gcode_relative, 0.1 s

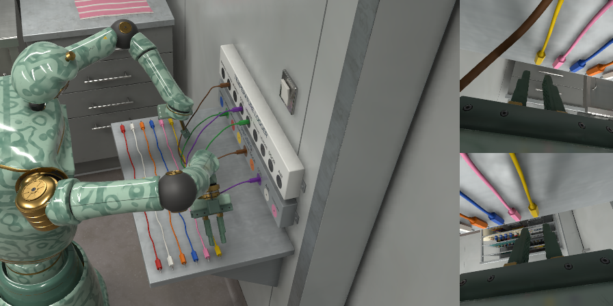R 518 -272 50, 2 -72 -69, 100 2 0, 22. L 513 298 49, 1 72 -69, -100 1 0, 22. Base. Camera 220 -1159 1269, 24 68 -69, 96 -29 5

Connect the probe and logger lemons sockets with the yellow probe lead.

T1 G91 G1 X0.9 Y0.3 Z-5.8
T2 G91 G1 X0.0 Y-0.4 Z-5.8 A0.0 B0.0 C-0.2 S22.5
